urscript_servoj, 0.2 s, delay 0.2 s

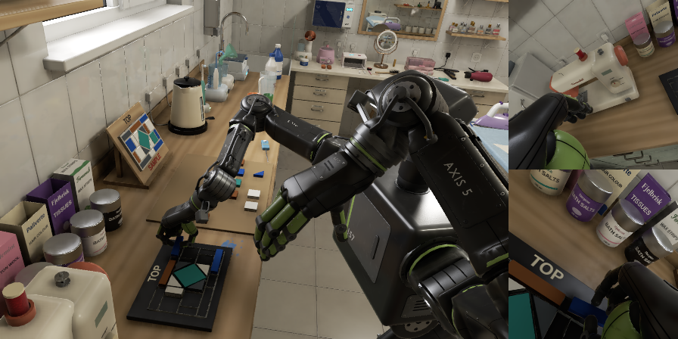R joints 107 51 -118 120 54 -72 96, 484 -225 38, 0 1 -100, 95 -31 0, 5, tips 18 32 107, 19 60 108, 7 44 63, -10 43 56, -22 42 51. L joints 144 51 -80 116 110 -105 69, 315 185 383, 0 0 -100, -100 0 0, 96, tips 15 12 123, 21 -106 124, 4 -106 125, -13 -107 122, -28 -104 102. Torso joints 388. Base. Camera 490 589 725, -21 -85 -48, -98 19 7
servoj([1.8734, 0.8946, -2.0531, 2.0945, 0.9380, -1.2623, 1.6791]) # right
rq_move(241) # right
set_thumb([0.018, 0.032, 0.107]) # right
set_index([0.019, 0.060, 0.108]) # right
set_middle([0.007, 0.044, 0.063]) # right
set_ring([-0.010, 0.043, 0.056]) # right
set_little([-0.022, 0.042, 0.051]) # right
servoj([2.5076, 0.8943, -1.3998, 2.0309, 1.9219, -1.8387, 1.2002]) # left
rq_move(0) # left
set_thumb([0.015, 0.012, 0.123]) # left
set_index([0.021, -0.106, 0.124]) # left
set_middle([0.004, -0.106, 0.125]) # left
set_ring([-0.013, -0.107, 0.122]) # left
set_little([-0.028, -0.104, 0.102]) # left
set_torso([0.388])
set_base([0.000, 0.000, 0.0000])

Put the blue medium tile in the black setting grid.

servoj([1.8586, 0.8783, -2.0508, 2.0861, 0.9272, -1.2597, 1.6939]) # right
rq_move(255) # right
set_thumb([0.019, 0.040, 0.102]) # right
set_index([0.020, 0.050, 0.103]) # right
set_middle([0.007, 0.045, 0.063]) # right
set_little([-0.021, 0.042, 0.051]) # right
set_base([0.000, 0.000, 0.0002])
